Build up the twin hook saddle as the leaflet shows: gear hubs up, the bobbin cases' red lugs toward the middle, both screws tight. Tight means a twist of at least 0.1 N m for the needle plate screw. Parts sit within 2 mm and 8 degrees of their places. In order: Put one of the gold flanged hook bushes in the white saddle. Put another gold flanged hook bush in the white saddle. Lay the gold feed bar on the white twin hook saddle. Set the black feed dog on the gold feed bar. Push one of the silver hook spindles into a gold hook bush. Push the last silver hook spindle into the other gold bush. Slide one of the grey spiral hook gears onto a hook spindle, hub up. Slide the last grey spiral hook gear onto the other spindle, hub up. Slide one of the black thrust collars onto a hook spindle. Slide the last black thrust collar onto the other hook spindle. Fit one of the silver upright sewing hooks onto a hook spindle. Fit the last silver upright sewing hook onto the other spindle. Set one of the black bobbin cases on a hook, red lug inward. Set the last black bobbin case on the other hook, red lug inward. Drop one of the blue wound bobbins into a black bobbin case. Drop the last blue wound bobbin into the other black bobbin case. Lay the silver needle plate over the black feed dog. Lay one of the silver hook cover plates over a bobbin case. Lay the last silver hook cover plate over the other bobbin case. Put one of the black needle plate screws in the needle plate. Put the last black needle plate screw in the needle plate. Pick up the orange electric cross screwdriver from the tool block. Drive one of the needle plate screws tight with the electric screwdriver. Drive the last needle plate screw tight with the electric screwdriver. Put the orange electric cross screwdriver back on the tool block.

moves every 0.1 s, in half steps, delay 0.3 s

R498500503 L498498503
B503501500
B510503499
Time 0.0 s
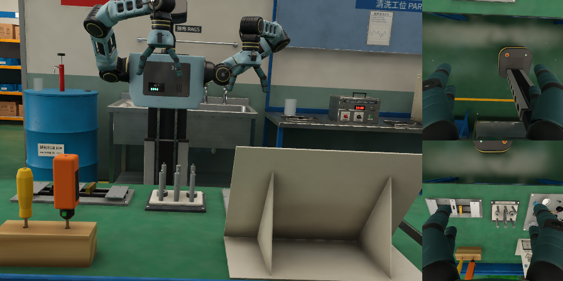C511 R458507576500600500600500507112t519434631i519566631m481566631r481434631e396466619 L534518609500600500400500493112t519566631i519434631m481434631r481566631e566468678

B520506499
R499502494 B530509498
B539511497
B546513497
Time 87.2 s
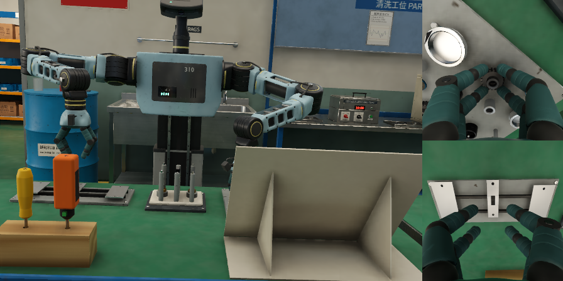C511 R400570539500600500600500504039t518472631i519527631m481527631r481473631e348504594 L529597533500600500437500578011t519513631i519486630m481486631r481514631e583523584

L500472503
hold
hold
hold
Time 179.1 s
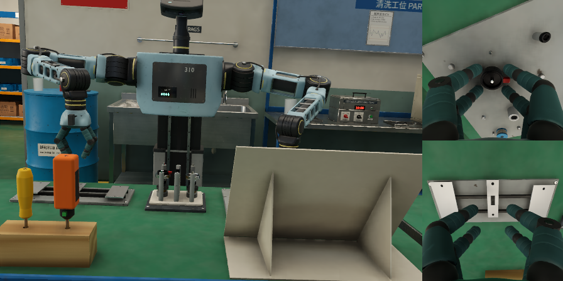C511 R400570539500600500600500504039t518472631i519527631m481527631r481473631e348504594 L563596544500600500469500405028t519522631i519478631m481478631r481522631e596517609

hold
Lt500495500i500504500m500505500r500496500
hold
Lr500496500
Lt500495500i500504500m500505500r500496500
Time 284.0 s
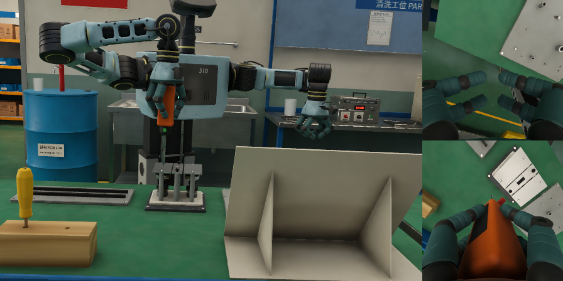C511 R474532515499600499567501575017t519484630i519517630m481518631r481482630e399488518 L587556569500600500411500454013t518514609i519486609m481485609r481514609e598510644

R508506516
hold
hold
Ri501465478m501463477r501535479
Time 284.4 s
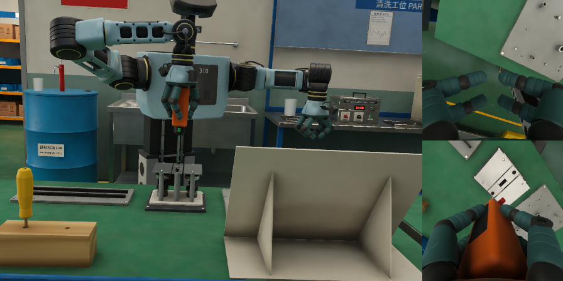C511 R480534522499600499567501575017t519484630i519517630m481518631r481482630e404487516 L587556569500600500411500454013t518514609i519486609m481485609r481514609e598510644

R499498502
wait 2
R497498500i501465478m501463477r501535479
Ri501465478m501463477r501535479
Ri501465478m501463477r501535479
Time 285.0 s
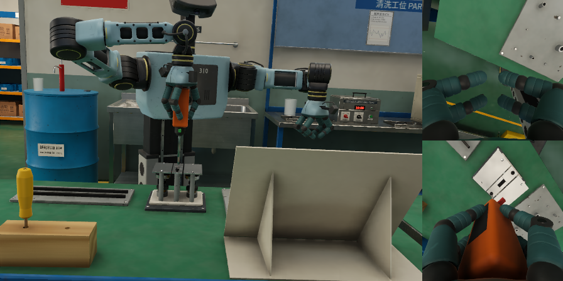C511 R480534523500600500567500575017t519484630i519517630m481518631r481482630e404487516 L587556569500600500411500454013t518514609i519486609m481485609r481514609e598510644

Ri501465478m501463477r501535479
Ri501465478m501463477r501535479
Ri501465478m501463477r501535479
Ri501465478m501463477r501535479
R496500502i501465478m501463477r501535479
R495504503i501465478m501463477r501535479
R495508503i501465478m501463477r501535479
R496510502i501465478m501463477r502535479
R496508502i502465478m502463477r502535479
R497508500i502465478m502463477r502535479
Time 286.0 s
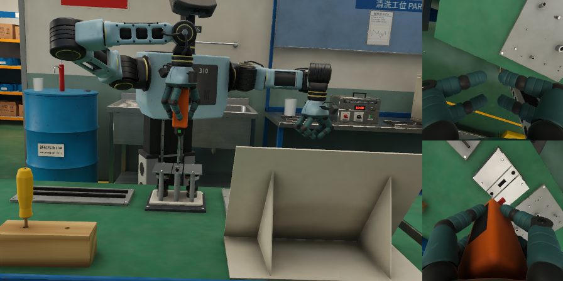C511 R480534522500600500567500575017t519484630i519517630m481518631r481482630e404487516 L587556569500600500411500454013t518514609i519486609m481485609r481514609e598510644

R499506502i502465478m502463477r502535479
R499508502i502465478m502463477r502535479
R498508503i502465478m502463477r502535479
R498508503i502465478m502463477r502535479
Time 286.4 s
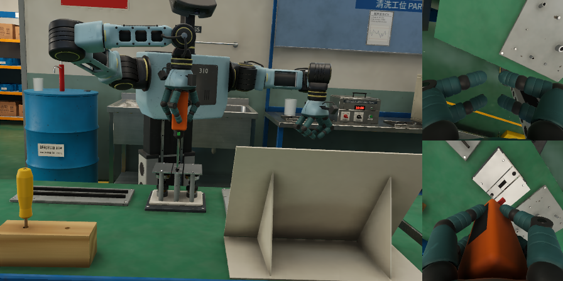C511 R479536523500600500567500575017t519484630i519517630m481518631r481482630e403488516 L587556569500600500411500454013t518514609i519486609m481485609r481514609e598510644

R498506503i502465478m502463477r502535479
R497508500t499521490i502465478m502463477r502536479
R497508500i502465478m502463477r502535479
Ri502465478m502463477r502535479
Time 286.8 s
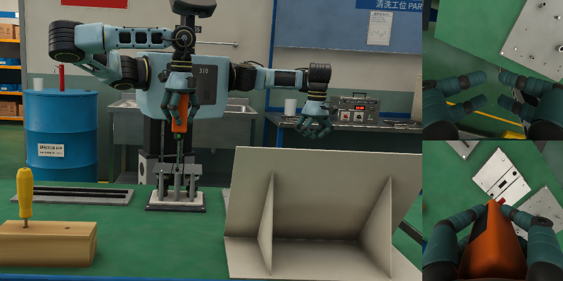C511 R479538523500600500567500575017t519484630i519517630m481518631r481482630e403489516 L587556569500600500411500454013t518514609i519486609m481485609r481514609e598510644

R497508500i502465478m502463478r502535479
Ri502465478m502463478r502536479
Ri502465478m502463478r502536479
R497508500i502465478m502463478r502536479
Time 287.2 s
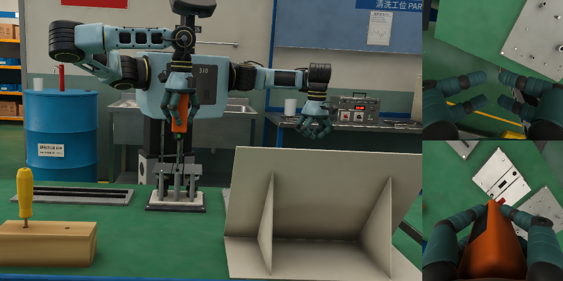C511 R479538523500600500567500575017t519483630i519517630m481518631r481482630e403489516 L587556569500600500411500454013t518514609i519486609m481485609r481514609e598510644

Ri502465479m502463478r502536479
R497508500i502465479m502463478r502536479
Ri502465479m502463478r502536479
Ri502465478m502463478r502536479
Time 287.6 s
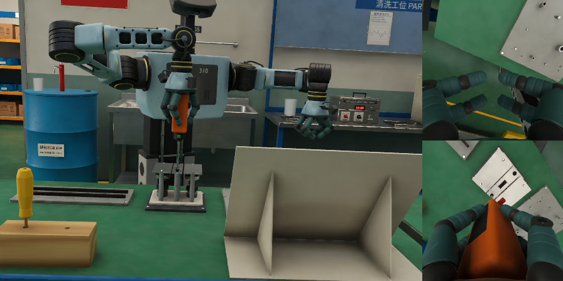C511 R479538523500600500567500575017t519483630i519517630m481518631r481482630e403489516 L587556569500600500411500454013t518514609i519486609m481485609r481514609e598510644

R497508500i502465478m502463478r502536479
Ri502465478m502463478r502536479
R497510500i502465478m502463478r502536479
Rt498521491i502465478m502463478r502536479
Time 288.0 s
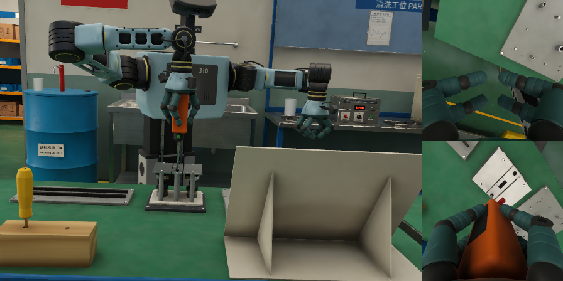C511 R479538523500600500567500575017t519483630i519517630m481518631r481482630e403489516 L587556569500600500411500454013t518514609i519486609m481485609r481514609e598510644

Ri502465478m502463478r502536479
Ri502465478m502463478r502536479
Ri502465479m502463478r502536479
Ri502465479m502463478r502536479
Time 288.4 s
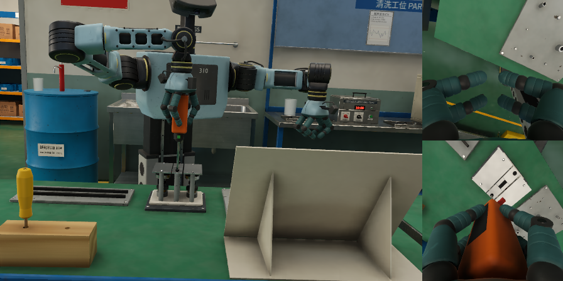C511 R479538523500600500567500575017t519483630i519517630m481518631r481482630e403489516 L587556569500600500411500454013t518514609i519486609m481485609r481514609e598510644

Ri502465479m502463478r502536479
Ri502465479m502463478r502536479
R496510502i502465479m502463478r502536479
Ri502465479m502463478r502536479
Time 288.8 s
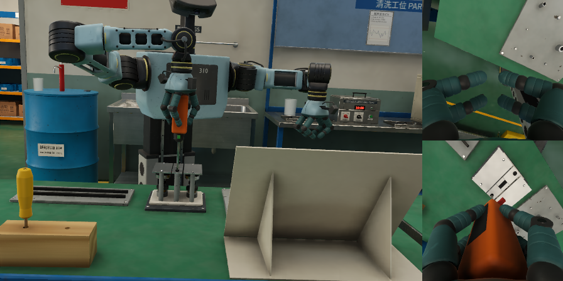C511 R479538523500600500567500575017t519483630i519517630m481518631r481482630e403489516 L587556569500600500411500454013t518514609i519486609m481485609r481514609e598510644

Ri502465479m502463478r502536479
Ri502465479m502463478r502536479
Ri502465479m502463478r502536479
Ri502465479m502463478r502536479
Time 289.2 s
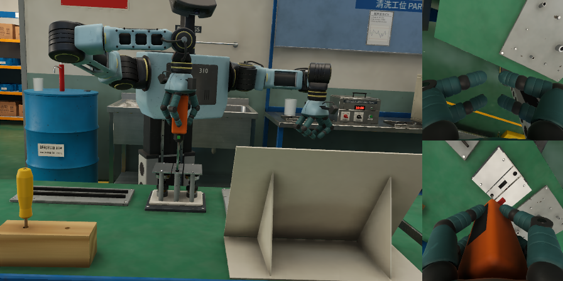C511 R479539523500600500567500575017t519483630i519517630m481518631r481482630e403489516 L587556569500600500411500454013t518514609i519486609m481485609r481514609e598510644

Ri502465479m502463478r502536479
Ri502465479m502463478r502536479
Ri502465479m502463478r502536479
Ri502465479m502463478r502536479
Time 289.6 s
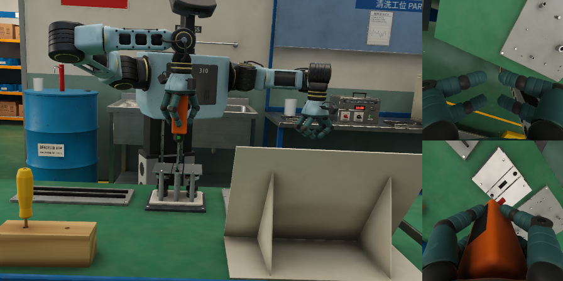C511 R479539523500600500567500575017t519483630i519517630m481518631r481482630e403489516 L587556569500600500411500454013t518514609i519486609m481485609r481514609e598510644

R499506502i502465479m502463478r502536479
Ri502465479m502463478r502536479
Ri502465479m502463478r502536479
Ri502465479m502463478r502536479
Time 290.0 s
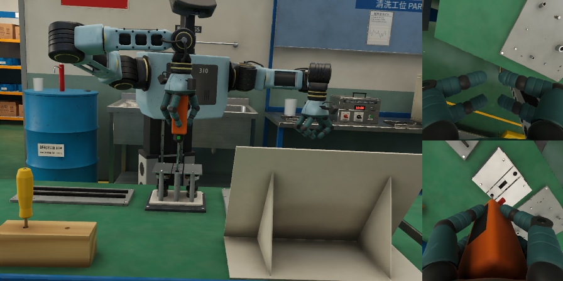C511 R479539523500600500567500575017t519483630i519517630m481518631r481482630e403489516 L587556569500600500411500454013t518514609i519486609m481485609r481514609e598510644

Ri502465479m502463478r502536479
Ri502465479m502463478r502536479
Ri502466479m502463478r502535479
Ri502466479m502463478r502535479
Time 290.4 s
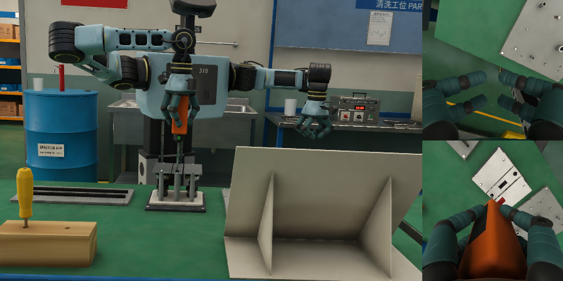C511 R479539523500600500566500575018t518483630i519517630m481518631r481482630e404489515 L587556569500600500411500454013t518514609i519486609m481485609r481514609e598510644

Ri502466479m502463478r502535479
R496494502i502466479m502463477r502535479
R496478502i502466479m502463478r502535479
R496468515i502466479m502463478r502535479
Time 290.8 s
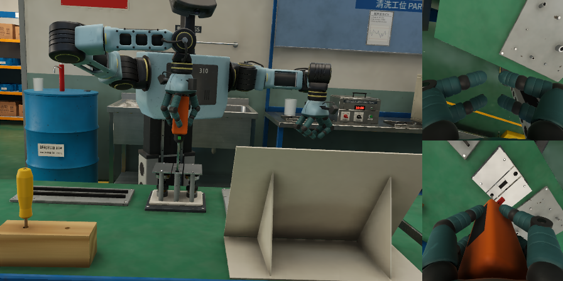C511 R480539523500600500565500576018t518482630i519516630m481518631r481482630e404489515 L587556569500600500411500454013t518514609i519486609m481485609r481514609e598510644

R496462530i502466479m502463478r502535479
R495460552t500525488i500466480
R496460573e508472506
R496462589e511470506
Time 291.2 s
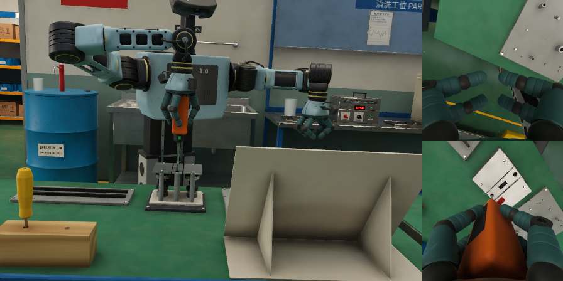C511 R479539523499600500565500576018t518482630i519516630m481518631r481481630e404489516 L587556568500600500411500454013t518514609i519486609m481485609r481514609e598510644

R497480592e513476503
R499498573e517484501
R498502557e517486501
R496500540e513490500
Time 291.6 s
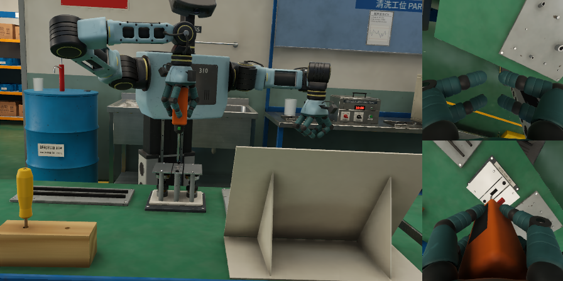C511 R478533536500600499566501575017t519483630i519517631m481518631r481482630e405485517 L586556570500600500411500454013t518514609i519486609m481485609r481514609e598510644

Re507494501
hold
R497498508
hold
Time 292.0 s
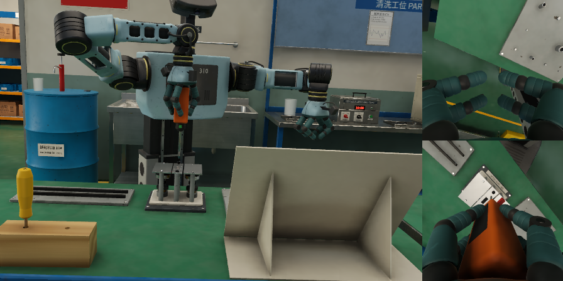C511 R479534543500600500567501575017t519483630i519517631m481518631r481482630e407483517 L587556568500600500411500454013t518514609i519486609m481485609r481514609e598510644

hold
hold
R499502504
R499504507
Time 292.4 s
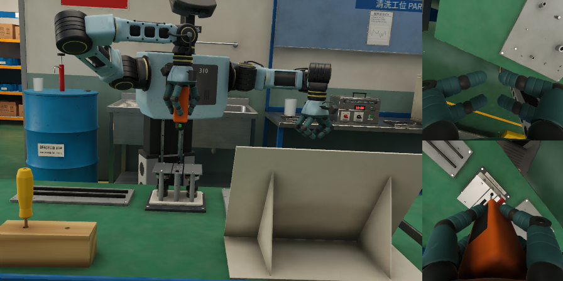C511 R478534544500600500567500575017t519483630i519517631m481518631r481482630e407482517 L587556569500600500411500454013t518514609i519486609m481485609r481514609e598510644

R499508507
R499510504
R498510503
R498508503
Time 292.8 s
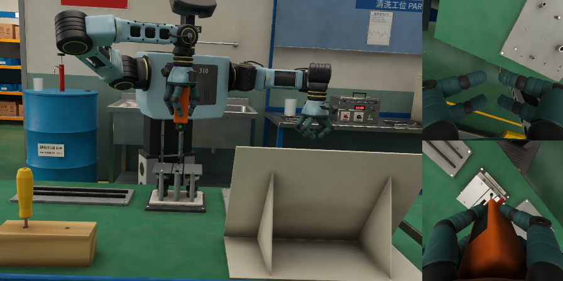C511 R479535545500600500567500575017t519483630i519517631m481518631r481482630e408483517 L587556569500600500411500454013t518514609i519486609m481485609r481514609e598510644

R496506502
R497506500
R497508500
R499508502
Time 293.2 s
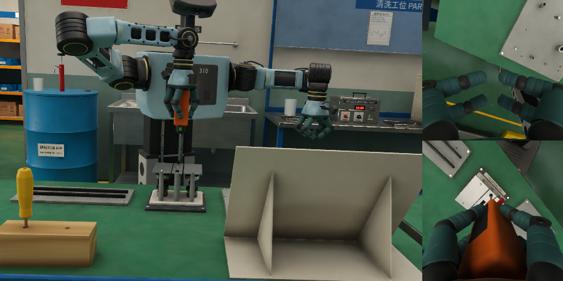C511 R479537545500600500567500575017t519483630i519517631m481518631r481482630e408483516 L587556569500600500411500454013t518514609i519486609m481485609r481514609e598510644

R499508502
R499510502
R497510500
Rt499522489i501465478r501535480
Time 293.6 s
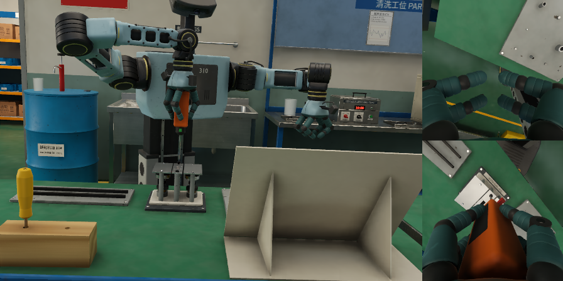C511 R479537545500600500567500575017t519484630i519517631m481518631r481482630e408484516 L587556569500600500411500454013t518514609i519486609m481485609r481514609e598510644

hold
hold
hold
R496510502
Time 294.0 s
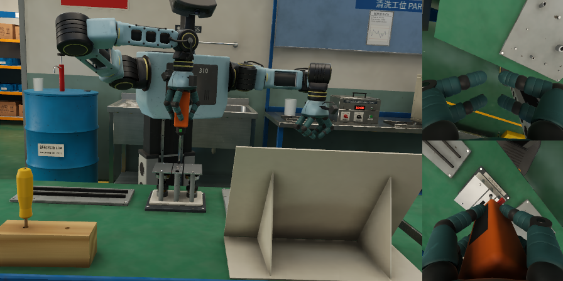C511 R479538545500600500567500575017t519484630i519517631m481518631r481482630e408484516 L587556569500600500411500454013t518514609i519486609m481485609r481514609e598510644

hold
hold
hold
hold
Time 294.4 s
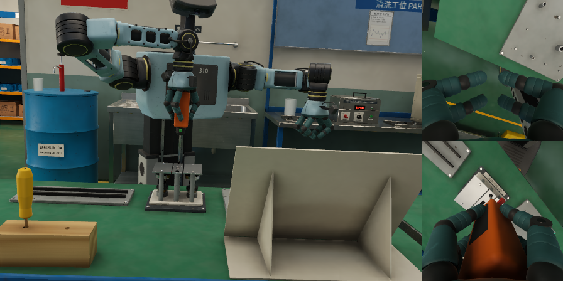C511 R479538545500600500567500575017t519484630i519517631m481518631r481482630e408484516 L587556569500600500411500454013t518514609i519486609m481485609r481514609e598510644

hold
hold
R497508500
hold
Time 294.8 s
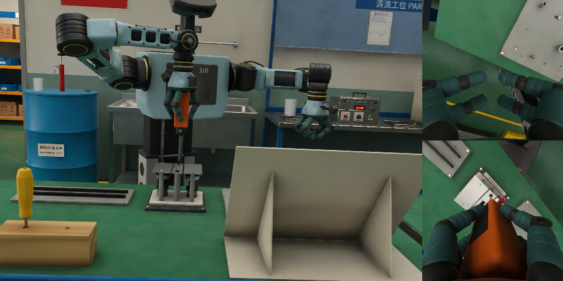C511 R479538545500600500567500575017t519484630i519517631m481518631r481482630e408484516 L587556569500600500411500454013t518514609i519486609m481485609r481514609e598510644

R497508500t499522490i501465479m501463477r501535480
hold
R496508502i501465479m501463477r501535480
Ri501465479m501463477r501535480
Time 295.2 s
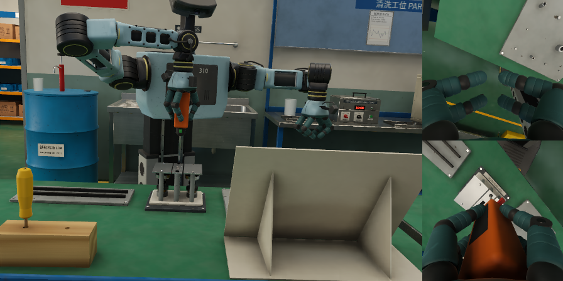C511 R479538545500600500567500575017t519484630i519517631m481518631r481482630e408484516 L587556569500600500411500454013t518514609i519486609m481485609r481514609e598510644

R496508502i501465479m501463477r501535480
Ri501465479m501463477r501535480
R497508500i501465479m501463477r501535480
Ri501465479m501463477r501535480
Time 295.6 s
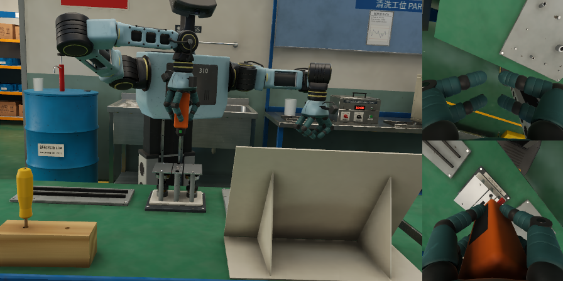C511 R479538545500600500567500575017t519484630i519517631m481518631r481482630e408484516 L587556569500600500411500454013t518514609i519486609m481485609r481514609e598510644

R497508500i501465479m501463477r501535480
Ri501465479m501463477r501535480
Ri501465479m501463477r501535480
Ri502465479m501463477r502535480
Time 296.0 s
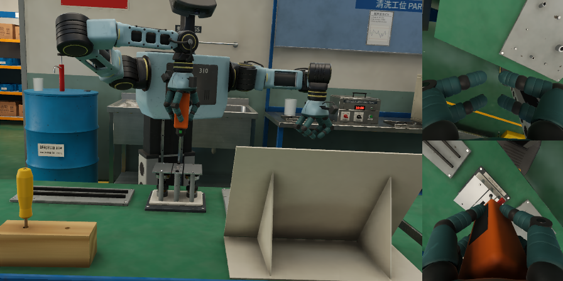C511 R479539545500600500567500575017t519484630i519517631m481518631r481482630e408484516 L587556569500600500411500454013t518514609i519486609m481485609r481514609e598510644

Ri502465479m502463477r502535480
Ri502465479m502463477r502535480
Ri502465479m502463477r502535480
Ri502465479m502463477r502535480
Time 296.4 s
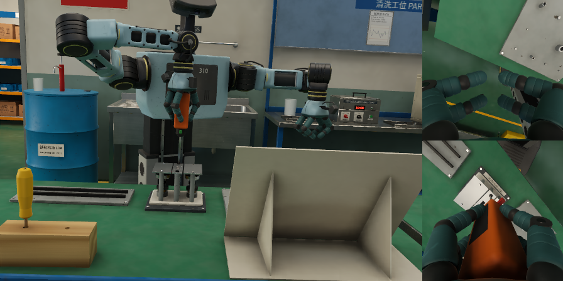C511 R479539545500600500567500575017t519484630i519517631m481518631r481482630e408484516 L587556569500600500411500454013t518514609i519486609m481485609r481514609e598510644

Ri502465479m502463477r502535480
Ri502465479m502463477r502535480
Ri502465479m502463477r502535480
Ri502465478m502462476r502535479
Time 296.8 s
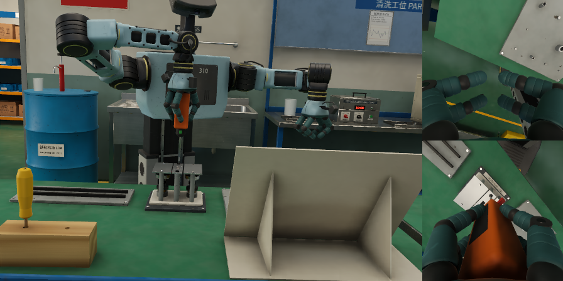C511 R479539545500600500567500575017t519484630i519517631m481518631r481482630e408484516 L587556569500600500411500454013t518514609i519486609m481485609r481514609e598510644

Ri502466479m502462476r502535479
Rt499522490i502466479m502462476r502535479
R493502505i502466479m502462476r502535479
R495484503i502466479m502462476r502535479
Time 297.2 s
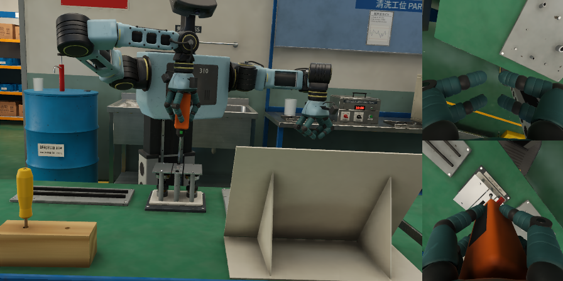C511 R479539545499600500565500576017t519483630i519517630m481519631r481482630e408484516 L587556569500600500411500454013t518514609i519486609m481485609r481514609e598510644

R493464499i502466479m502462476r502535479
R482454478i502466479m502462476r502535479
R467446451t500524488m500463478r500535480e446502516
R497496508500500500500e503500500
R505530527
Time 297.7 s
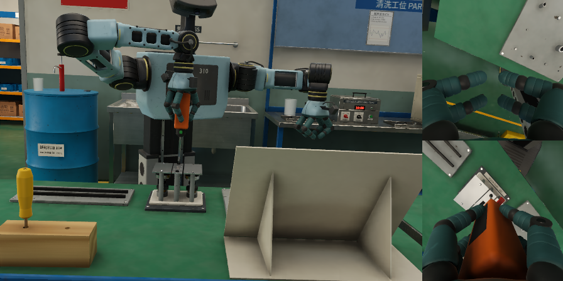C511 R479538544499600500565500576018t519483630i519517631m481519631r481482630e407485516 L587556568500600500411500454013t518514609i519486609m481485609r481514609e598510644

hold
hold
hold
R495496503
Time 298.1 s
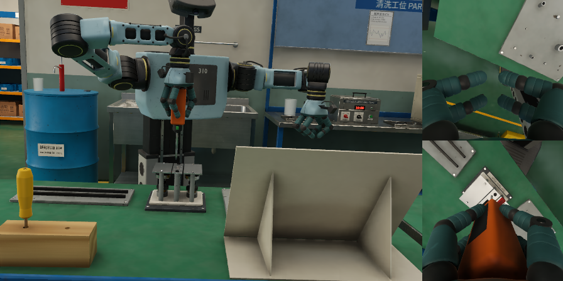C511 R477538544499600500565500576017t520484630i519517631m481518631r481481630e407485516 L586556569500600500411500454013t518514609i519486609m481485609r481514609e598511644

R495494503
R498490503
R499488502
R500486500
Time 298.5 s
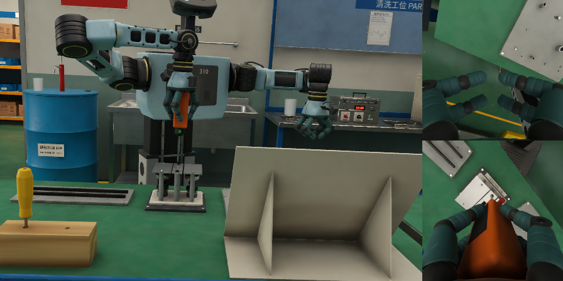C511 R478538544499600501565500576017t520484630i519517631m481518631r481481630e408485516 L587556569500600500411500454013t518514609i519486609m481485609r481514609e598511644

R499486502
hold
hold
hold
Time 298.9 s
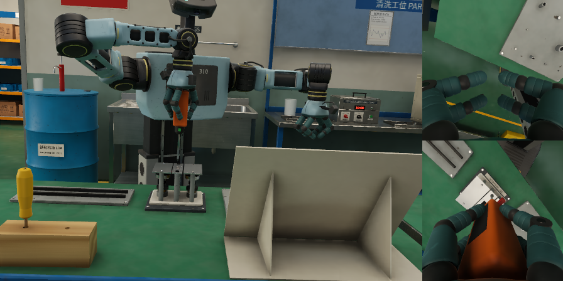C511 R478537544499600500565500576017t520484630i519517631m481518631r481481630e408484516 L587556569500600500411500454013t518514609i519486609m481485609r481514609e598511644

hold
R492482491
R483470479
R467470448
R449482419
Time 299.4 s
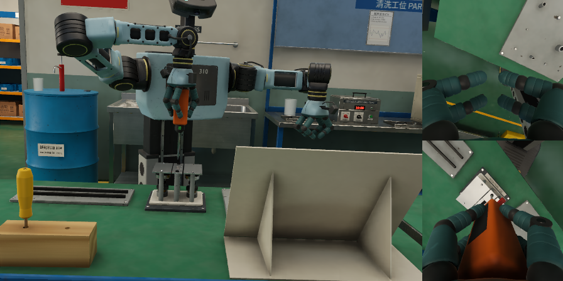C511 R478536544499600501565500576017t520484630i519517631m481518631r481481630e408484516 L587556569500600500411500454013t518514609i519486609m481485609r481514609e598511644

R435494398
R428498387e421538526
R426500383
R428500385t498522489i501466479m501463478r501536479
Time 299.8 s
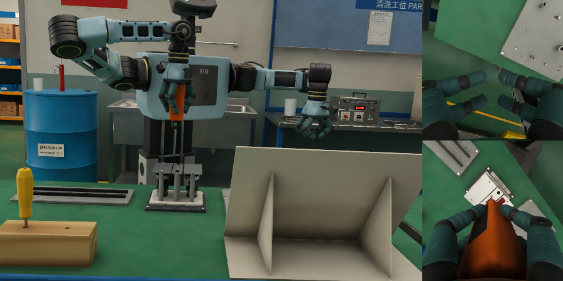C511 R474532538499600501565500576017t520484630i519517631m481518631r481481630e401486518 L587556569500600500411500454013t518514609i519486609m481485609r481514609e598511644

R428500385
R428500385
R429500383
R429500383
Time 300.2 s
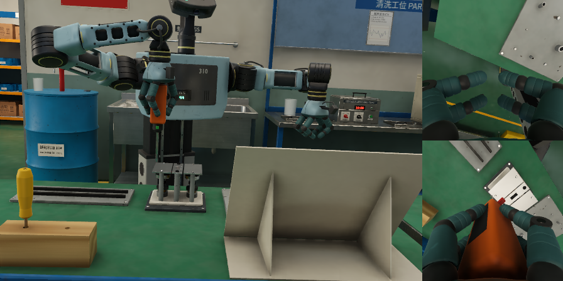C511 R463532518500600502565499576017t520484630i519517631m481518631r481481630e389493522 L587556569500600500411500454013t518514609i519486609m481485609r481514609e598510644

R426500383
R428498385
R428500385e500500500
R428498385
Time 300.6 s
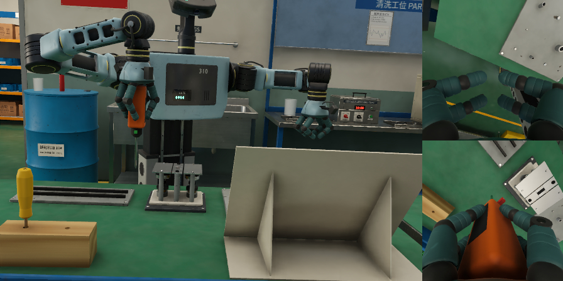C511 R452532499500600502565499576017t519483630i519517631m481518631r481481630e383498525 L587556569500600500411500454013t518514609i519486609m481485609r481514609e598510644

R429498383
R431500384
R440506389
R452514396
